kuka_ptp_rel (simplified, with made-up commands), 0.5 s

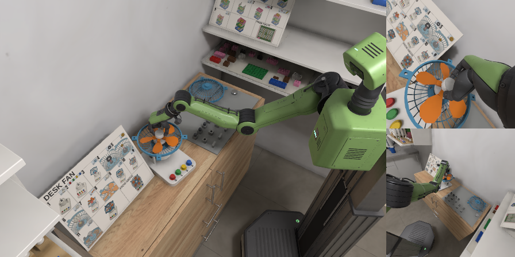R joints 48 3 68 -79 3, 713 -183 992, -1 1 -100, 100 -8 -1, 23, tips 15 20 124, 15 72 125, 7 45 63, -10 43 56. Torso joints 756. Base. Camera 508 720 2041, 4 -67 -74, -100 -7 1

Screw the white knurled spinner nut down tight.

PTP_REL {A1 -0.07, A2 -0.01, A3 0.08, A4 0.01, A5 0.00}
GRIP(28.5)
SET_thumb({thumb_x -0.3, thumb_y -3.2, thumb_z 0.1})
SET_index({index_x -0.1, index_y 5.4, index_z 0.2})
SET_middle({middle_x 0.0, middle_y -0.6, middle_z 5.0})
SET_ring({ring_x 0.0, ring_y -1.0, ring_z 4.1})
